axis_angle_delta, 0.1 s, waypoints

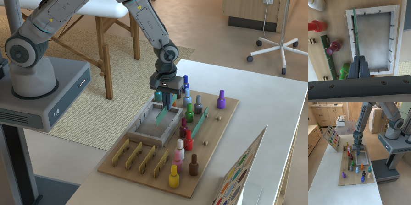R 499 142 110, 1 0 -100, -99 10 -1, 2. Base. Camera 897 -1148 1043, -27 78 -56, 95 31 -3

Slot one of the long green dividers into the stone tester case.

position: -2.4 -0.4 -3.5; rotation: -0.48 0.82 -0.32 0.5; gripper: 0.1
base: 0.0 0.0 0.0
